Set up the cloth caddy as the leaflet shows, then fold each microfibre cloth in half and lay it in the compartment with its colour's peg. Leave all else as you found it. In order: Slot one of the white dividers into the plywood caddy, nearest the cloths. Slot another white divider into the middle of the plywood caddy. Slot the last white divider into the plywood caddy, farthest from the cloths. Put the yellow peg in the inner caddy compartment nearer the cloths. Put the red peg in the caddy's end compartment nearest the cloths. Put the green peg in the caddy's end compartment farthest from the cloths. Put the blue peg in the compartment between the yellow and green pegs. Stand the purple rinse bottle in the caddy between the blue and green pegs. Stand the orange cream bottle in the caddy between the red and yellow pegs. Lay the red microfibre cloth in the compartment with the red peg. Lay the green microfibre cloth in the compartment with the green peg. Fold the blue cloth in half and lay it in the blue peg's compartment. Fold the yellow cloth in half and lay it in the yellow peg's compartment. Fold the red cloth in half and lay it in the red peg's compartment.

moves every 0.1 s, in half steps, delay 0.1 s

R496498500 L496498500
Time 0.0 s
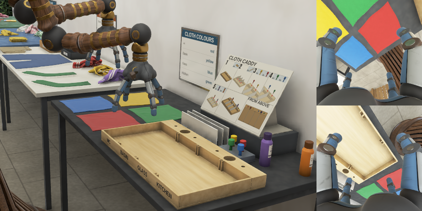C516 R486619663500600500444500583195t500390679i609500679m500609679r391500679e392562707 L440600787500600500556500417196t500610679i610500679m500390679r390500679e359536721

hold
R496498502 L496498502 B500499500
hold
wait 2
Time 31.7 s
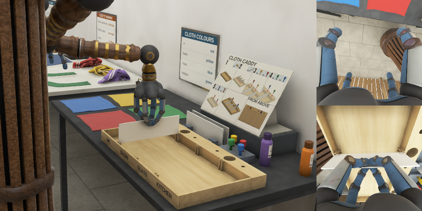C516 R497642676504600496595495469005t500487676i512498676m500512676r488501676e394556655 L368599747500600500599500486196t500610679i610500679m500390679r390500679e273546708

R500510496
R500510498
R500510498
R500510496
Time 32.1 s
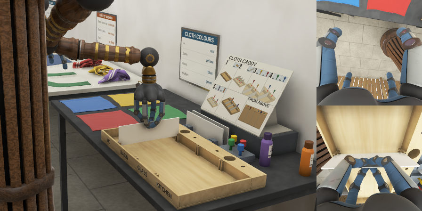C516 R497644676504600496595495469005t500487676i512498676m500512676r488501676e394558654 L368599747500600500599500486196t500610679i610500679m500390679r390500679e273546708

R500510496
R502508498
R502508498
R500510498
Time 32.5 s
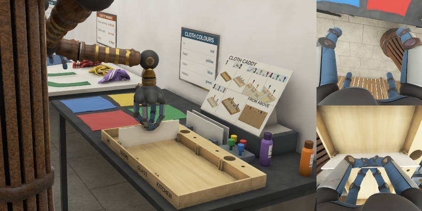C516 R497647676504600496595495469005t500487676i512498676m500512676r488501676e395559654 L368599747500600500599500486196t500610679i610500679m500390679r390500679e273546708

R500510498
R502508498
R502510498
R500510498
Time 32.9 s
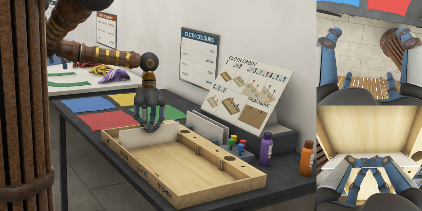C516 R497649676504600496595495469005t500487676i512498676m500512676r488501676e395560654 L368599747500600500599500486196t500610679i610500679m500390679r390500679e273546708

R500508496t499520485m505479486
R500508496t499520485
R500506498t499520486e505496506
R500498498e500500500
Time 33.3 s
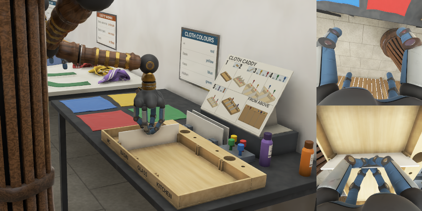C516 R497651676504600496595495469005t500487676i512498676m500512676r488501676e395561653 L368599747500600500599500486196t500610679i610500679m500390679r390500679e273546708

Re500504498
hold
Rt499520486
hold
hold
